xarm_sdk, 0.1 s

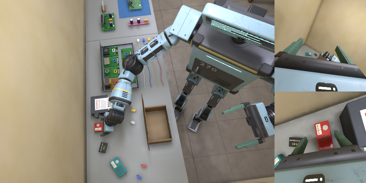R 639 -422 51, 34 -40 -85, -80 -60 -4, 91. L 446 122 555, 77 -64 -7, -60 -75 27, 110. Base. Camera 737 -47 1222, -32 -25 -91, -54 84 -4
right.set_servo_cartesian([638.9, -421.6, 50.9, -177.3, -31.5, -54.7])
right.set_gripper_position(700)
left.set_servo_cartesian([446.5, 122.2, 555.0, 104.1, -73.8, 36.6])
left.set_gripper_position(850)
base.move(0.0, 0.0, 0.0)

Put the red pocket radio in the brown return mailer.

right.set_servo_cartesian([638.5, -425.0, 46.8, -178.5, -31.7, -54.1])
right.set_gripper_position(676)
left.set_servo_cartesian([446.8, 122.2, 554.2, 104.2, -73.7, 36.4])
base.move(0.2, 0.0, 0.0)
